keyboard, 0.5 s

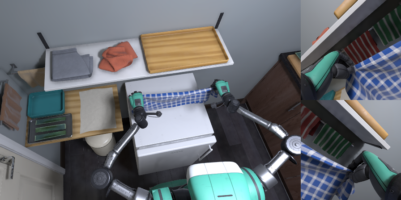R 438 1102 696, -12 81 57, -17 -58 80, 0, tips 14 33 125, 21 47 124, 4 50 124, -13 47 122, -27 48 109. L -30 1101 605, -11 81 57, 16 58 -80, 0, tips 19 -52 120, 23 -61 127, 4 -47 122, -12 -47 122, -28 -49 109. Base. Camera 1360, 4 88 47, 100 -4 0

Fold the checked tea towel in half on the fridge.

R> a11 r2 w55 i3 j1 x1 L> a11 r2 w54 i3 j1
